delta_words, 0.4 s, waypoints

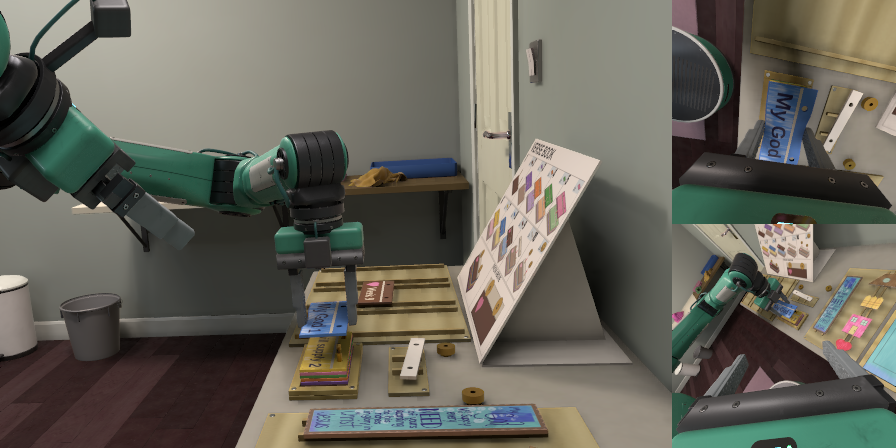R -173 72 563, 34 60 72, 63 42 -65, 110. L -30 281 839, 2 100 0, 100 -2 -8, 56. Camera 354, -1 18 98, 100 6 0

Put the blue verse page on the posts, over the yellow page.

R left 1 up 1 away 1 tipaway 0 L left 2 down 9 near 3 tipleft 1 close 1
